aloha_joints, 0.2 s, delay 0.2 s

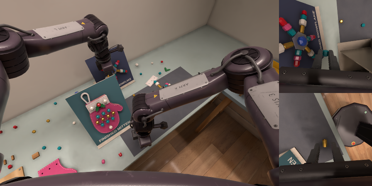R joints 85 8 -121 103 -60 -12 78, 328 -5 841, 0 -1 -100, -96 -27 0, 30. L joints 94 20 -114 57 -67 18 -116, 627 168 958, 3 -10 -99, -91 -41 1, 15. Torso joints 807. Base. Head 2 54. Camera 130 4 1508, 58 2 -82, 3 -100 0
[1.635, 0.356, -1.985, 0.997, -1.175, 0.309, -2.025, 0.14, 1.478, 0.135, -2.118, 1.806, -1.047, -0.216, 1.364, 0.27, 0.807, 0.000, 0.000, 0.000, 0.028, 0.949]

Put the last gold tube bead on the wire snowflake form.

[1.600, 0.165, -1.945, 0.942, -1.127, 0.307, -2.000, 0.00, 1.479, 0.133, -2.116, 1.806, -1.049, -0.215, 1.366, 0.27, 0.807, 0.000, 0.000, 0.000, 0.027, 0.949]
